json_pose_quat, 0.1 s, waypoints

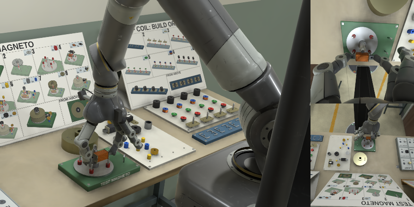R 516 50 72, 1 -2 -100, -2 -100 2, 66, tips 0 -46 176, 30 105 171, 0 43 178, -30 111 168. Camera -412 871 778, 62 -68 -40, -70 -71 11
{"arm": {"position": [0.516, 0.050, 0.072], "rotation": [0.011, 1.000, -0.008, 0.003], "gripper": 0.066, "thumb": [0.000, -0.046, 0.176], "index": [0.030, 0.105, 0.171], "middle": [0.000, 0.043, 0.178], "ring": [-0.030, 0.111, 0.168]}}

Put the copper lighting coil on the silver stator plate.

{"arm": {"position": [0.515, 0.050, 0.049], "gripper": 0.051, "thumb": [0.000, -0.042, 0.175], "index": [0.030, 0.106, 0.170], "middle": [0.000, 0.037, 0.177], "ring": [-0.030, 0.113, 0.167]}}
